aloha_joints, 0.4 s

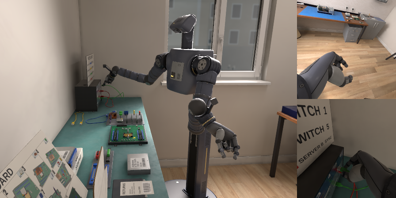R joints -15 53 49 76 15 -65 86, 318 -858 176, 48 -26 -84, -40 -92 6, 2, tips 16 35 124, 16 58 126, 7 45 63, -10 43 55, -22 42 50. L joints 19 9 43 108 -50 -99 114, 339 646 170, 37 62 -70, 92 -34 19, 17, tips 15 -24 124, 15 -69 125, 6 -43 74, -9 -40 65, -22 -39 59. Torso joints 789. Base. Camera 980 1168 577, -48 -84 -25, -87 49 1
[0.332, 0.166, 0.744, 1.889, -0.866, -1.721, 1.984, 0.18, 0.015, -0.024, 0.124, 0.015, -0.069, 0.125, 0.006, -0.043, 0.074, -0.009, -0.040, 0.065, -0.022, -0.039, 0.059, -0.264, 0.932, 0.854, 1.327, 0.263, -1.141, 1.500, 0.02, 0.016, 0.035, 0.124, 0.016, 0.058, 0.126, 0.007, 0.045, 0.063, -0.010, 0.043, 0.055, -0.022, 0.042, 0.050, 0.789, 0.000, 0.000, 0.000]

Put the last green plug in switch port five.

[0.332, 0.166, 0.744, 1.889, -0.866, -1.721, 1.984, 0.17, 0.015, -0.024, 0.124, 0.015, -0.070, 0.126, 0.006, -0.043, 0.074, -0.009, -0.040, 0.065, -0.021, -0.039, 0.059, -0.240, 0.945, 0.828, 1.305, 0.260, -1.135, 1.507, 0.00, 0.017, 0.051, 0.119, 0.019, 0.041, 0.119, 0.007, 0.045, 0.063, -0.010, 0.043, 0.055, -0.022, 0.042, 0.050, 0.789, 0.000, 0.000, 0.000]
